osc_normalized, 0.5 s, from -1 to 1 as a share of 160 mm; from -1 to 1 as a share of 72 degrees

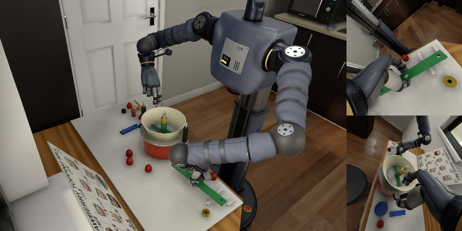R 382 -175 206, -2 -1 -100, 33 94 -1, 52, tips 15 13 124, 24 80 125, 6 80 125, -10 40 66, -22 39 60. L 429 202 56, 0 0 -100, 99 15 0, 23, tips 15 -27 124, 23 -65 126, 7 -65 125, -10 -40 61, -21 -40 55. Camera 925 635 827, -51 -63 -59, -80 59 6

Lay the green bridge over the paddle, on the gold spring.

[-0.125, -0.652, -0.334, 0.008, -0.005, 0.230, -0.08, 0.000, 0.000, 0.000, 0.000, 0.000, 0.000, 0.000, 0.000, 0.000, 0.000, 0.000, 0.000, 0.000, 0.000, 0.000, -0.021, -0.163, 0.627, 0.005, -0.002, 0.037, 0.83, 0.000, 0.000, 0.000, 0.000, 0.000, 0.000, 0.000, 0.000, 0.000, 0.001, -0.003, -0.017, -0.003, -0.003, -0.009]
